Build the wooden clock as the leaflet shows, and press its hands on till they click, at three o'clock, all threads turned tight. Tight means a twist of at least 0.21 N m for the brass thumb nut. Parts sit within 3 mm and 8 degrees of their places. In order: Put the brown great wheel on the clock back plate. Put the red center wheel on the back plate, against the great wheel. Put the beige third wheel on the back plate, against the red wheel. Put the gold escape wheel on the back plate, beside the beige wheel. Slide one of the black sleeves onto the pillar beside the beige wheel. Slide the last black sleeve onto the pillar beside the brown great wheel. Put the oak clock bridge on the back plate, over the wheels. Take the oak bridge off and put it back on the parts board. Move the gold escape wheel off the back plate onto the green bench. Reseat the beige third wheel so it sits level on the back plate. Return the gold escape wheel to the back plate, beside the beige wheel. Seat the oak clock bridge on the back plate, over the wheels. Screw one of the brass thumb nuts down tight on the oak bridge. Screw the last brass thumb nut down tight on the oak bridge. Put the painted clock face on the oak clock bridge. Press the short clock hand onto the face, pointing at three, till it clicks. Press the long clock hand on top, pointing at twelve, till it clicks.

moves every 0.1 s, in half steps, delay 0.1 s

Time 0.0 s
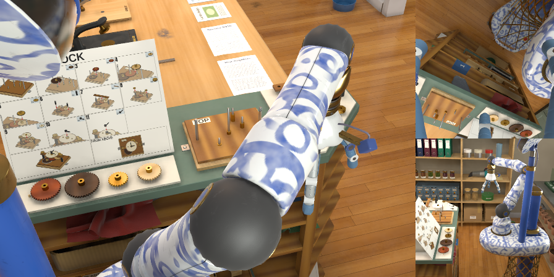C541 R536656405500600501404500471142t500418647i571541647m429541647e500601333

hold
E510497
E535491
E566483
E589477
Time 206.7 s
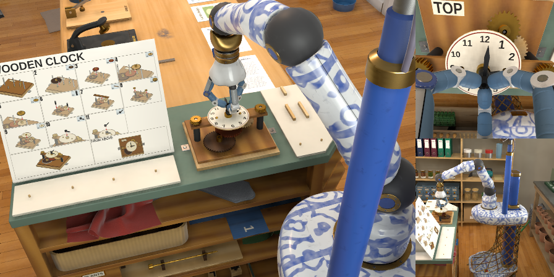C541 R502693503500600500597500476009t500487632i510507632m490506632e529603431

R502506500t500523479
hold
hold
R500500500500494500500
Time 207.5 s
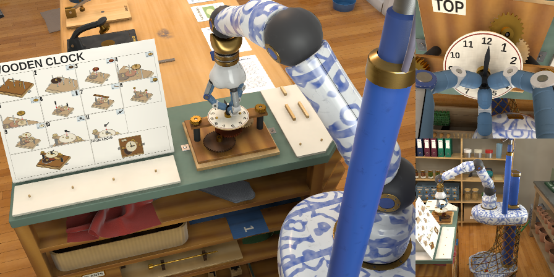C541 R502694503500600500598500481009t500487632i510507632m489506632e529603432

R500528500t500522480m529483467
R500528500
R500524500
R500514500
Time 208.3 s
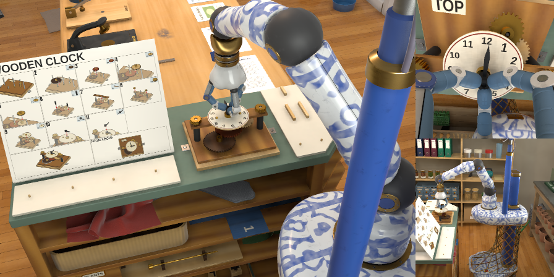C541 R502695503501600500598499481009t500487632i510506632m490506632e529603432

hold
hold
R500500500
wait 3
R500498500t500515488i480488481m520489481
Rt500503499i496497498m504498498
R500496500t500499500i501500500m499500500
Rt500498500i501501500m499501500
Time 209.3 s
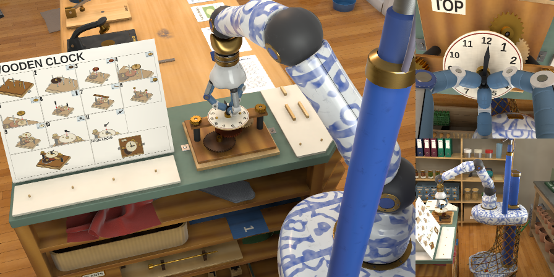C541 R502694503500600500598500481010t500486633i510507633m489506633e529602432

Rt500498500i502501500m498501500
Rt500498499i502501499m498501499
Rt500493500i507504500m493504500
Rt500489500i511506500m489507500
R500500500t500489501i511506500m489507500
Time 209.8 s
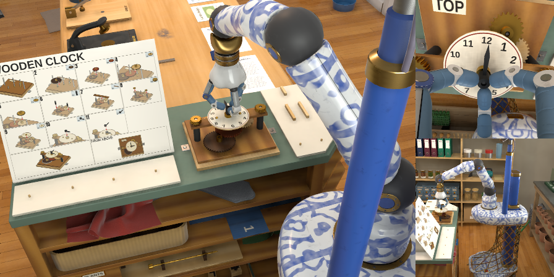C541 R502694503500600500598500481017t500482632i513508632m486508632e529602431

Rt500493500i508504500
hold
hold
hold
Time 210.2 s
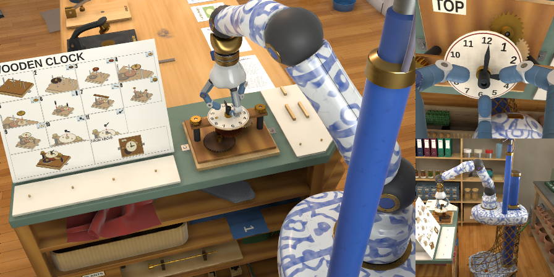C541 R502694503500600500598500481041t500471632i524514632m475514632e529602432

R500498500
R500490500
R500476500
R504462498
R514454498
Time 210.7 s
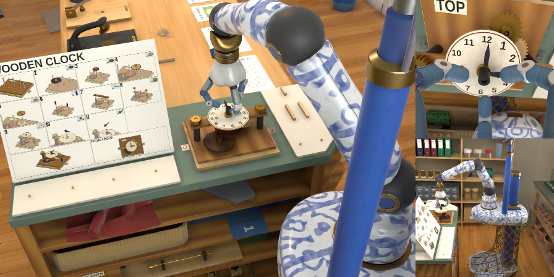C541 R502690503500600500598500481042t500471632i525514633m475514632e531601431

R530452497
R551458493
R572462488
R596458484
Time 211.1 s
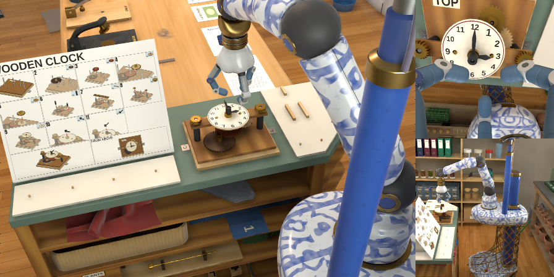C541 R511681502500600500598500481042t500471632i525514633m475514632e540595427

R611456482
R613456482
R596462484
R570472489
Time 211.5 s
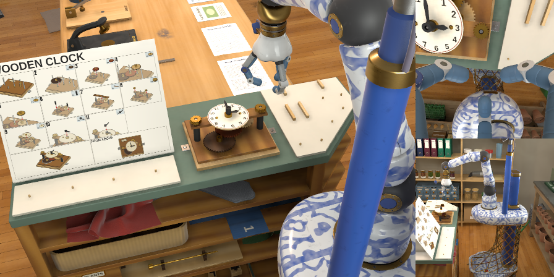C541 R534671498499600501598501481042t500471632i525514633m475515632e560588422

R543484495
R518494498
R504498498
hold
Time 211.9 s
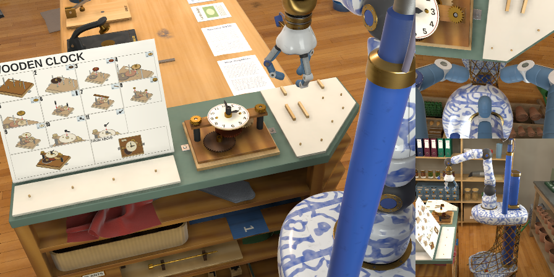C541 R542668497500600500598500481042t500471632i525514633m475515632e565587421

hold
hold
hold
hold
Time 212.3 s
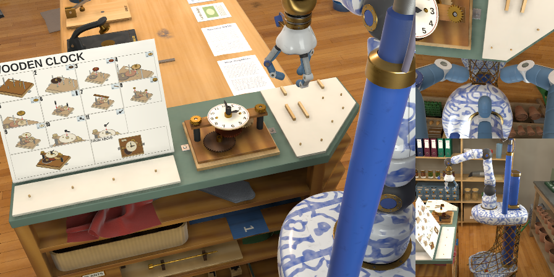C541 R542668497500600500598500481042t500471632i525514633m475515632e565587421

hold
hold
hold
hold
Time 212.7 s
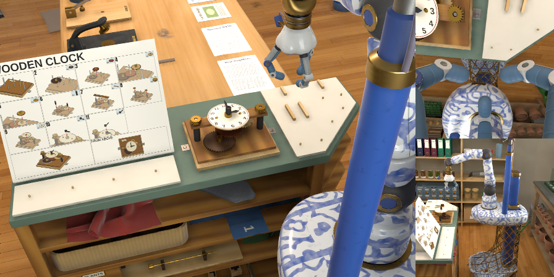C541 R542668497500600500598500481042t500471632i525514633m475515632e565587421

done
